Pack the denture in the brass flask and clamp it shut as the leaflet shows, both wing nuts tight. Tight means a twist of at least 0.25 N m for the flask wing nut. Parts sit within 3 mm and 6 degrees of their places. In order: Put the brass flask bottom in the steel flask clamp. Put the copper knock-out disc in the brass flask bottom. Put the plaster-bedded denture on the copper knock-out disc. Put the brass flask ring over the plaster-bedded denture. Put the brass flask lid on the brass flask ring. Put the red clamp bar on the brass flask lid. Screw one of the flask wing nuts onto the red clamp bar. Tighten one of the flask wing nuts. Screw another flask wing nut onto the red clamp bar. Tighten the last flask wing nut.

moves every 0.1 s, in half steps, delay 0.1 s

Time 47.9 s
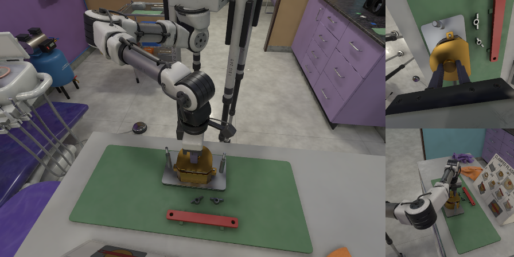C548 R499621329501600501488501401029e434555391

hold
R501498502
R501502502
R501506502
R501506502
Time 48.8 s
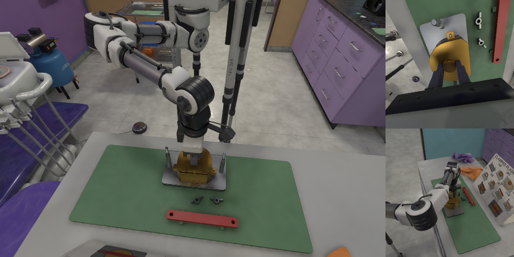C548 R499624329501600501488501401029e434556391

R500506500
R500506500
R500504500
hold
hold
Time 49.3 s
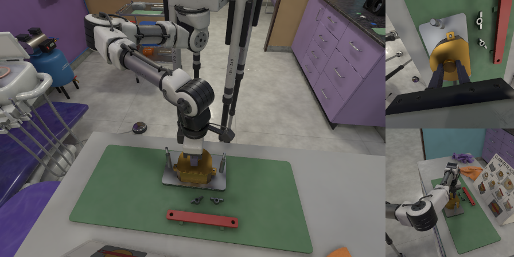C548 R499625329501600500488500401029e433557391

R500496500
hold
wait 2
R500500500500500500514
hold
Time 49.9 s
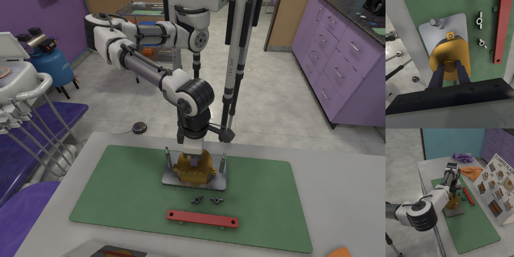C548 R499625329501600500488500401029e433557391

hold
hold
hold
hold
R500494500
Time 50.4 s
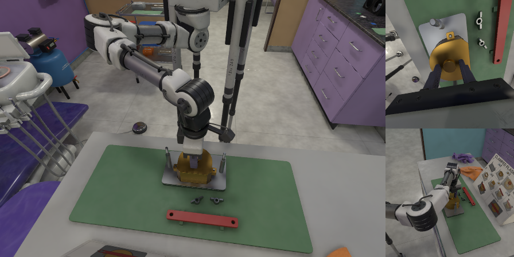C548 R499625329501600500488500401043e433557391

R500478500
R501462488500500500503
R506458462
R515470435
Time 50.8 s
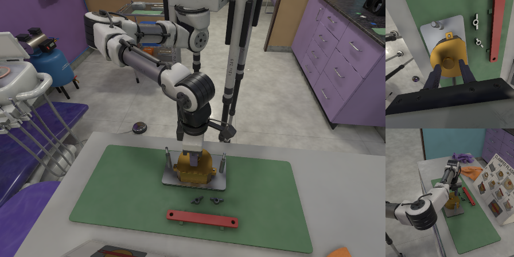C548 R499620328501600500488500401043e434556391

R521498414e554510447
R523524405500500500503e561522442
R523536402500500500495e568532438
R523542406e568538443
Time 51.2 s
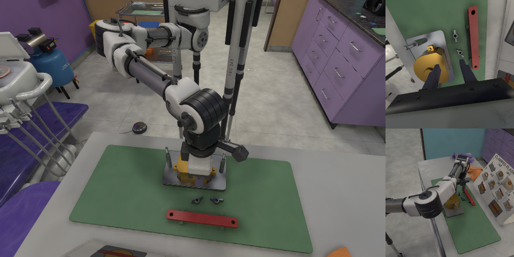C548 R503620310501600501488501401046e444558381

R522550412e569542449
R517552425498500501505
R512546447
R506534471
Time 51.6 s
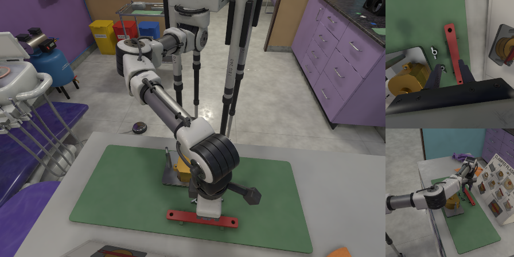C548 R507630293501600502488502401041e458566370

R501520488
R501506497
hold
hold
hold
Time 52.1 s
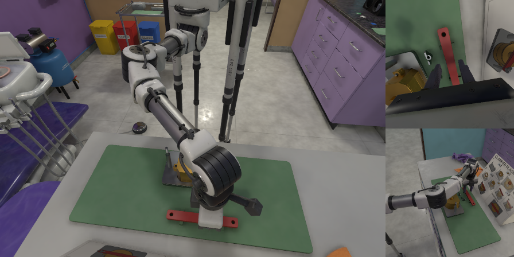C548 R508633291501600501488501401041e461569368

hold
R499516498
R499534498
R499542498
R500536500
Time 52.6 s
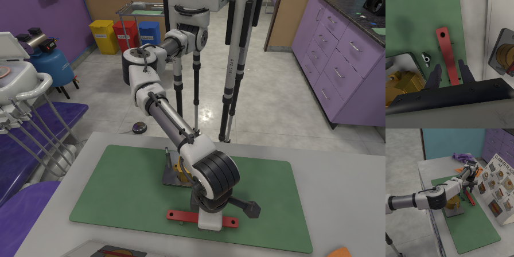C548 R508638291501600501488501401041e461571367

R500522500
hold
hold
R500498500500500500473
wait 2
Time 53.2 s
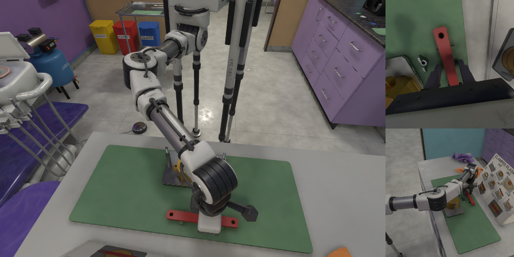C548 R508642290501600501488501401041e461574367

hold
hold
hold
hold
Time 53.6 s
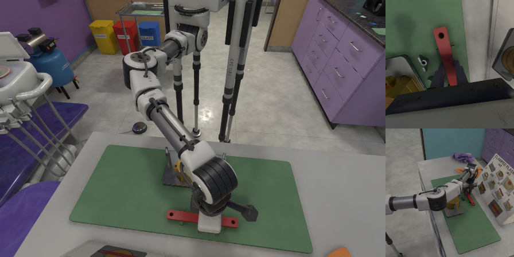C548 R508641290501600501488501401024e461574367

hold
R502478504e499480503
R501454511
R498430532
R497420557
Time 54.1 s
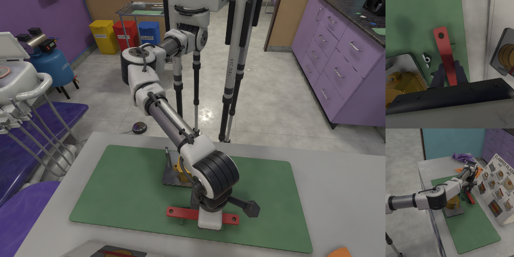C548 R508636292501600501488501401024e461571368

R492420575e443444543
R490426585e440442551
R488432590e445446551
R488434590e448452554
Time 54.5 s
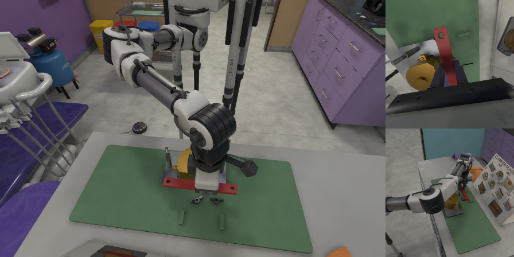C548 R506621308501600500488500401024e450560376

R486440591e451456555
R487450588e456462555
R491478564
R496504538
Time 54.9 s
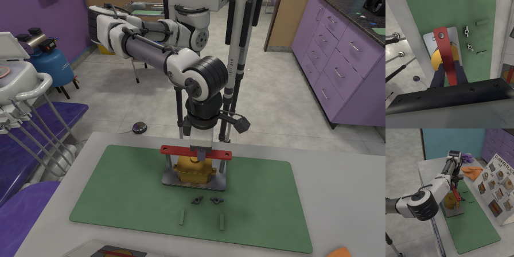C548 R504610326501600500488500401024e440551387

R499514516
hold
hold
hold
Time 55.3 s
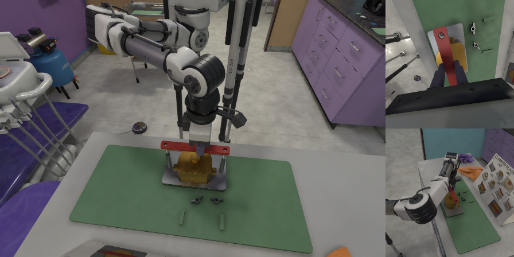C548 R503612329501600501488501401024e437551390

hold
R500500500
R501504502
R503508501
R503510501
R500510500
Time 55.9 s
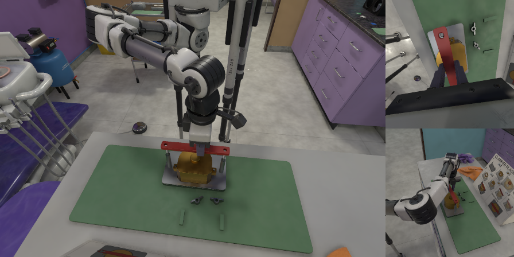C548 R503613329501600501488501401024e437552390

R500508500
R500508500
R500510500
R500510500
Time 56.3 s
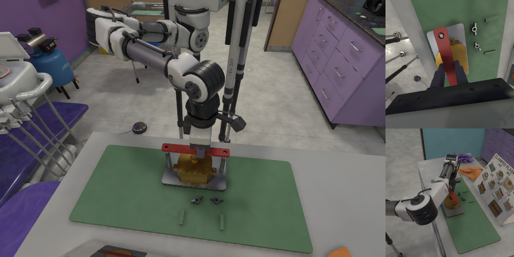C548 R504615329501600501488501401024e437553389

R500510500
R501508502
R499510503
R498510501
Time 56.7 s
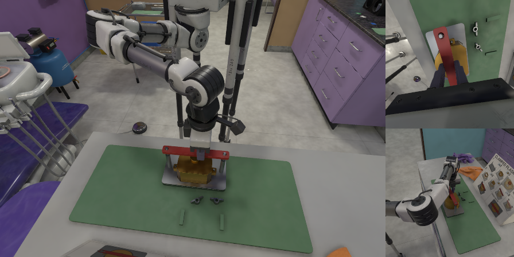C548 R504618329501600501488501401024e436554389

R500510500
R500510500
R500510500
R500508500e502498499
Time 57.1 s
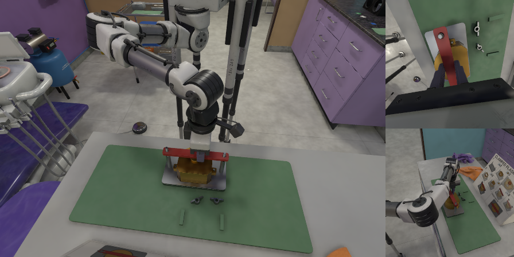C548 R504620329501600501488501401024e436556389

R500508500e502498499
R500508500e502498499
hold
R500504500
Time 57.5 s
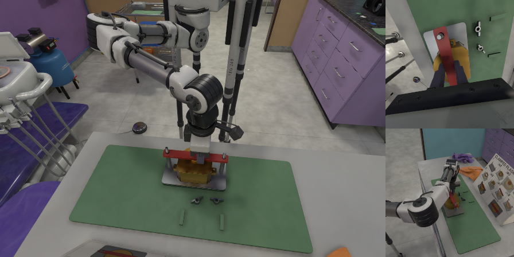C548 R504622329501600501488501401024e436556388

hold
hold
R500498500
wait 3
R500500500500500500514
hold
hold
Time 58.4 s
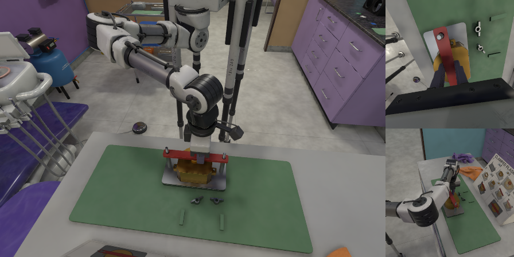C548 R504622329501600501488501401024e436556389

hold
hold
hold
R500492500
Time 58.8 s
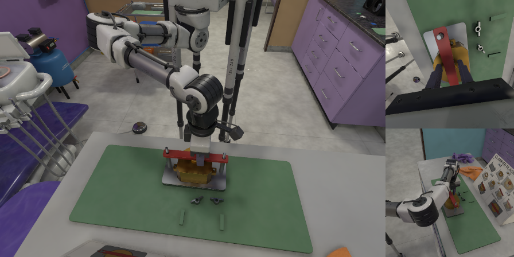C548 R504622329501600501488501401038e436556388

R500472500
R497460490500496500500
R494464465500484500503
R493482444502472499500
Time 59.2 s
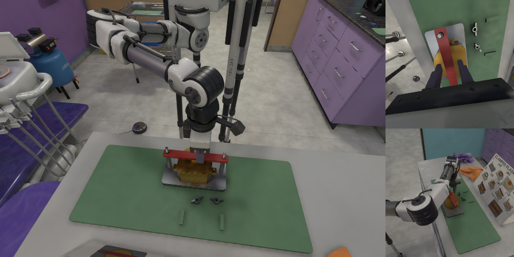C548 R503617327501600501490501400038e437554389

R494504436502464499500e525518470
R494522438500462500500e528522466
R494532438498460501495
R495544440498460501500
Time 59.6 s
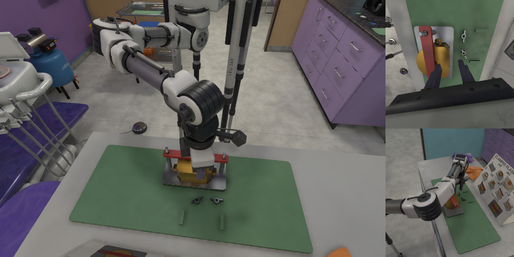C548 R502618315501600502516502401041e442557383

R494564447498462501500
R496574460498470501505
R498566477498480501500e509536487
R497548490500490500500e505520493
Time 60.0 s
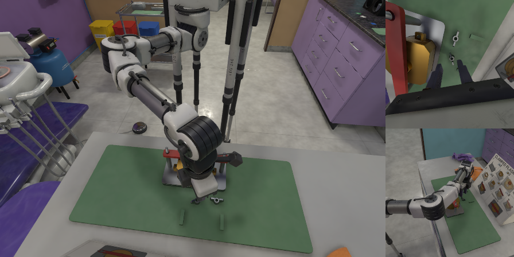C548 R501631305501600501539501408036e446567377

R498522496499496498500
hold
R500500500
hold
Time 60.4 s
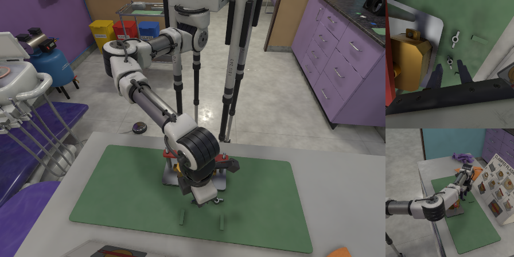C548 R501635304501600501542500409036e447569376

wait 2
R500516500
R497532499
R497540499
R500534500
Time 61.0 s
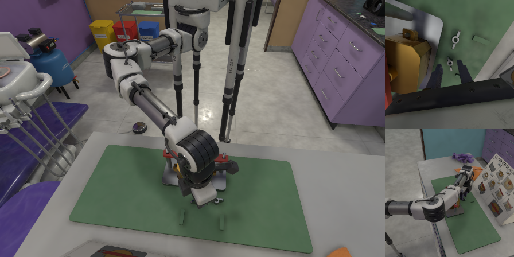C548 R500638304501600501542500409036e447571376

R501520502
R500508500
hold
R500500500500500500472
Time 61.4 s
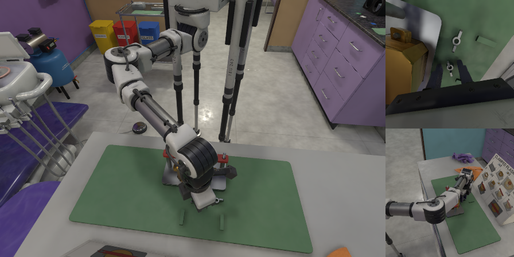C548 R500643304501600501542500409036e446574375

hold
hold
hold
hold
hold
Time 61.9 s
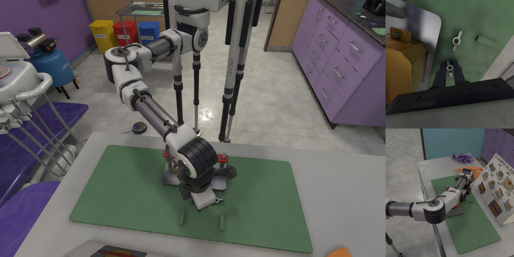C548 R500643304501600501542500409016e446574375

hold
hold
R500484500500488500500
R499470498500472500500
R496464497500446500500e501482502
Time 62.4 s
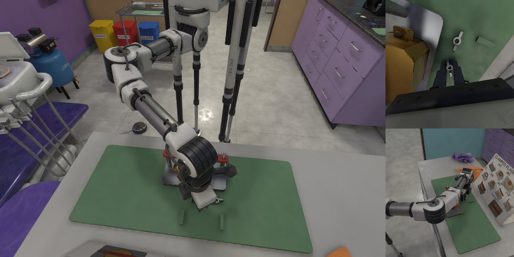C548 R500641304501600501547500412016e446574376

R495470498500424500500e499486503
R495470498500410500500e497490504
R493470503500406500500e494494505
R487466511500406500500e487490511
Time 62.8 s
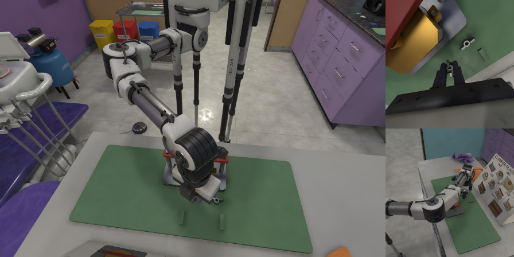C548 R499634304501600501586500449016e446571376

R482464518502406499500e481488516
R477460527502404499500e475486521
R474458533502404499500e467484529
R469456542500404500500e463486534
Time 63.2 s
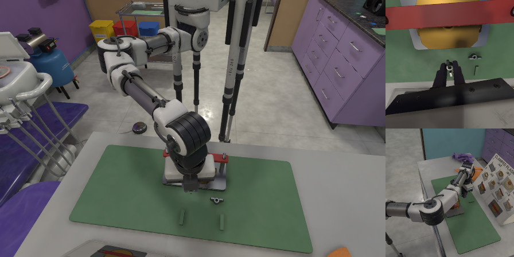C548 R495627308501600501599499514016e442568379

R466452545500404500500e460488537
R464452549502406499500e458488542
R462454550502406499500e462490541
R464458549502404499500e463492543
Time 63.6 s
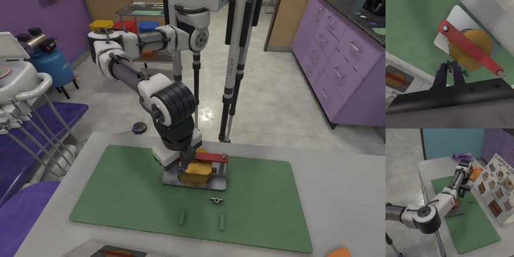C548 R488617317501600501568499573016e434566387

R466462545502404499500e467496538
R471470541500406500500e472502534
R474478537500406500500e475508530
R479488530502404499500e480512523
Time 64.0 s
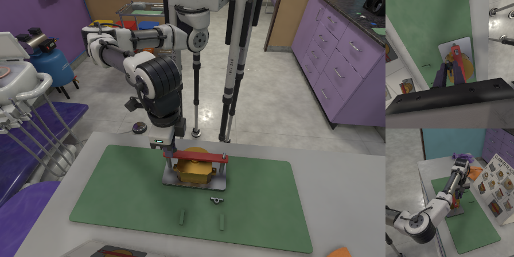C548 R482610327501600500507500600016e427565395

R483494524502404499500e482510522
R488506517500406500500e488488521
R492512511500412500500e492490515
R496514506500432500500e495504507
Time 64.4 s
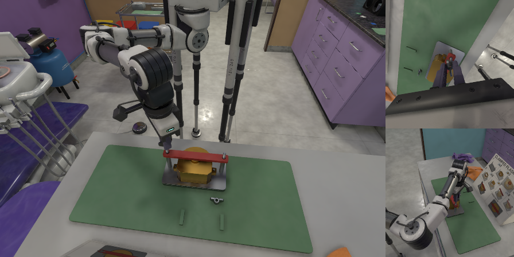C548 R478609331500600501443500582016e423566400

R497512504500454500500e496512502
R498508501500476500500
R500502500500488500500
hold
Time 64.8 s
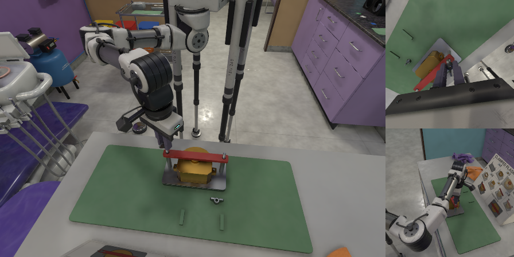C548 R478611332500600501422500562016e423567401

hold
hold
R500502500
R502508499501500497500
R503510501
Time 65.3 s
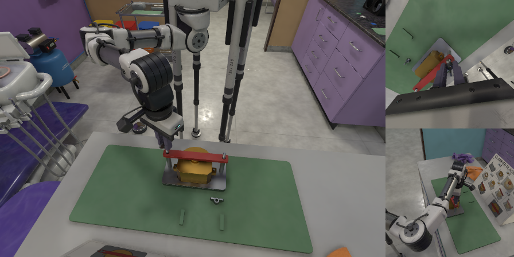C548 R478612332500600501421500561016e423567401

R503512501
R500510500
R500510500
R500510500
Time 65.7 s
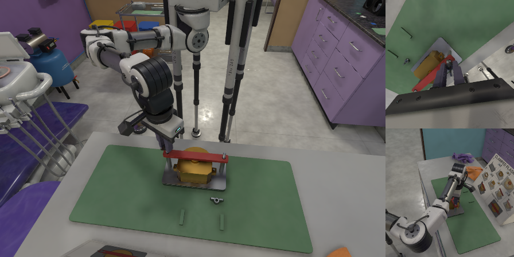C548 R478614332502600501421501561016e422569401

R500512500
R500512500
R500512500
R500512500
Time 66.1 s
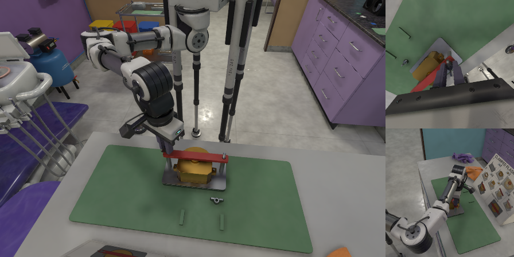C548 R478616332502600501421501561016e422570401

R500510500
R500508500500504500500
R500504500500512500500
R499502498500534500500e501488502
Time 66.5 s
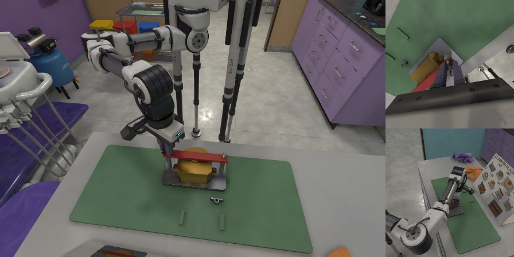C548 R479618332502600501422501563016e422571401

R499502498501566502500
R499502498501592502500
R499502498501606502500e501486502
R499502498501610502500e502478504
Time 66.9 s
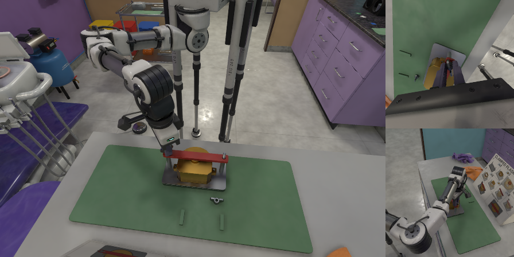C548 R479618332502600501461500592016e422569401

R499502498501612502500
R499502498501610502500e504476503
R499502498501606502500
R499502498500580500500
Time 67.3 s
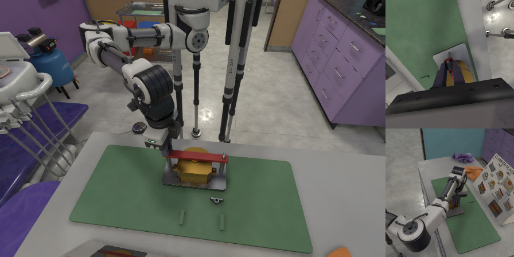C548 R479618332501600501538498593016e422565402

R499502498500540500500
hold
hold
R500500500
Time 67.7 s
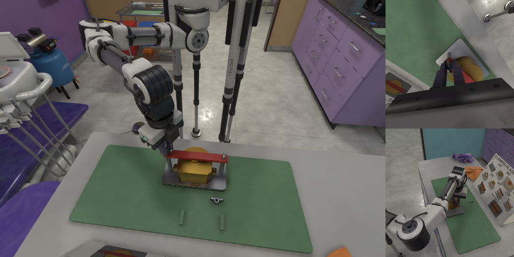C548 R479618332502600501561498579016e423563402

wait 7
R500500500500500500540
hold
hold
hold
hold
hold
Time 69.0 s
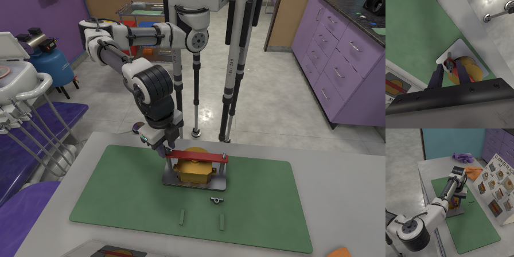C548 R479618332502600501561498579038e423563403

hold
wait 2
R500494491500494500500
R498484479500486500500
R504482467500480500500
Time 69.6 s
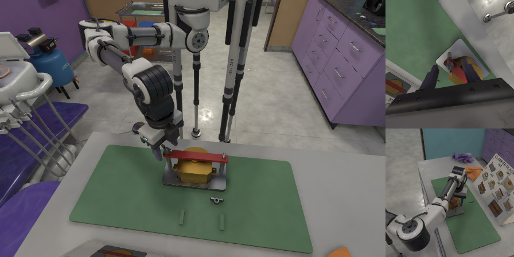C548 R478618331502600501560498580056e423563402

R515492462500478500500
R511500459498478501500
R500502458498478501500
R491500467500478500500
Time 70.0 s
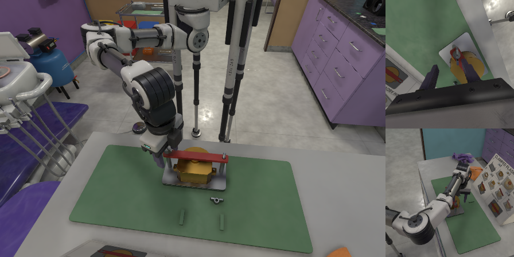C548 R480616324501600501547498588056e427564396

R486500476500478500500e507498492
R474502493500478500500
R455500508498478501500
R455500517497478499500
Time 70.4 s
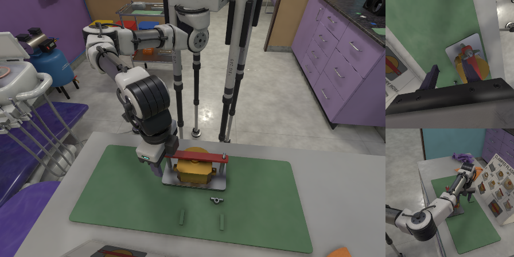C548 R477616319501600501533498595056e428565394

R470500517500478500500
R493502523500478500500
R507500532500478500500
R515500535500478500500
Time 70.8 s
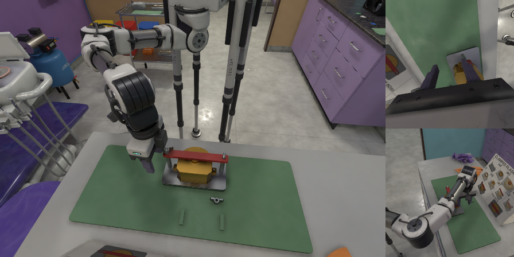C548 R471616322501600501518499598055e424566399

R519500526500478500500e496496506
R536500514502476499500e507492492
R556500506502476499500
R560500500500478500500
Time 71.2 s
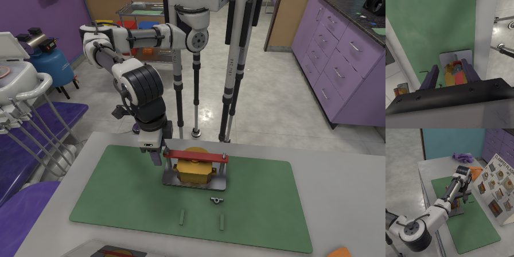C548 R475616328501600500502500600055e423566401

R547500495500478500500
R527500482500478500500
R518500469500478500500
R512500465499480498500
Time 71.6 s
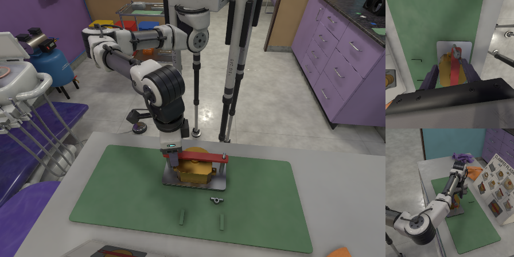C548 R485616326501600501485499599056e427566395

R504500471499478498500
R483500479499478498500
R459502480500478500500
R454502487500480500500e490500512
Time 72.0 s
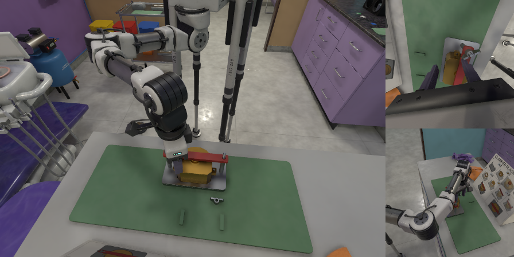C548 R485616321502600501469500595056e430568391

R467502496500478500500
R480500514498478501500
R484500530498478501500
R489500537500478500500
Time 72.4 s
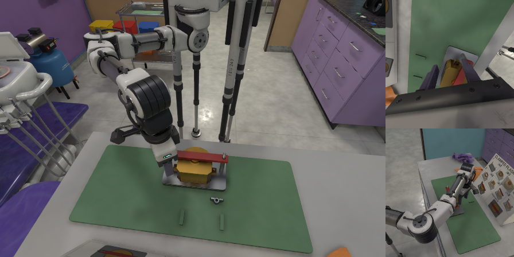C548 R478616320502600501455500589055e428568394

R498500532500478500500
R520500532500476500500
R543500539502478499500e499494503
R551500535502478499500e505492496
